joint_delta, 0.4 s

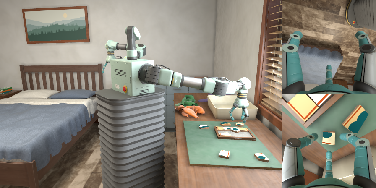R joints 74 43 -76 55 -133 104 88, 599 -422 59, 0 1 -100, 34 94 0, 67, tips 0 -42 147, 36 21 147, -36 21 147. L joints 110 23 67 110 27 121 91, 165 588 323, 0 0 -100, 0 -100 0, 142, tips 0 82 147, 71 -41 147, -71 -41 147. Torso joints 369. Base. Camera -708 -1206 584, 54 81 -23, 83 -56 -3

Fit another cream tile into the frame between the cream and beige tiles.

R498487501480495493514499t500500500i500500500m500500500 B500500500
